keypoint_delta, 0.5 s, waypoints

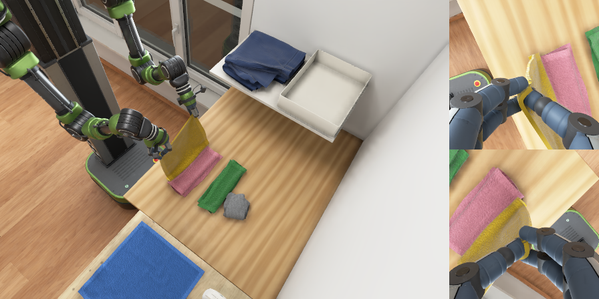R -205 995 572, 0 100 -1, -98 0 -19, 0, tips 0 -4 144, 12 4 147, -12 1 145. L -81 994 783, 19 98 9, 44 -1 -90, 0, tips 0 6 146, 12 -5 146, -12 -6 147. Base. Camera 1241, 4 85 52, 100 -5 0

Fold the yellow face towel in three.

R472522520499501500499501500t500527482i500474484m500480488 L480523514500500498497500506t500469479i500524486m500525486 B501500500
